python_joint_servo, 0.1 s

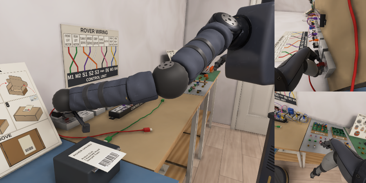R joints 86 82 -91 117 99 -46 14, 466 -276 174, -13 32 -94, 92 39 0, 96, tips 15 -12 123, 21 106 124, 4 106 125, -13 107 122, -28 104 102. L joints 133 126 -132 63 138 -56 -147, 306 739 42, 64 42 -64, -63 77 -13, 0, tips 13 -37 123, 15 -61 125, 6 -45 63, -10 -43 56, -22 -42 50. Torso joints 697. Base. Camera -440 760 335, 88 -39 -25, -40 -92 2
right.servo_j([1.503, 1.431, -1.581, 2.037, 1.727, -0.804, 0.239])
right.gripper.move(0.096)
right.move_thumb(0.015, -0.012, 0.123)
right.move_index(0.021, 0.106, 0.124)
right.move_middle(0.004, 0.106, 0.125)
right.move_ring(-0.013, 0.107, 0.122)
right.move_little(-0.028, 0.104, 0.102)
left.servo_j([2.329, 2.193, -2.299, 1.105, 2.415, -0.982, -2.565])
left.gripper.move(0.000)
left.move_thumb(0.013, -0.037, 0.123)
left.move_index(0.015, -0.061, 0.125)
left.move_middle(0.006, -0.045, 0.063)
left.move_ring(-0.010, -0.043, 0.056)
left.move_little(-0.022, -0.042, 0.050)
torso.move(0.697)
base.move(0.000, 0.000, 0.000)

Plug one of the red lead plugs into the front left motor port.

right.servo_j([1.506, 1.424, -1.580, 2.039, 1.717, -0.809, 0.254])
left.servo_j([2.383, 2.191, -2.331, 1.043, 2.410, -1.013, -2.577])
left.move_thumb(0.022, -0.067, 0.108)
left.move_index(0.023, -0.027, 0.108)
left.move_middle(0.006, -0.045, 0.064)
left.move_ring(-0.010, -0.044, 0.055)
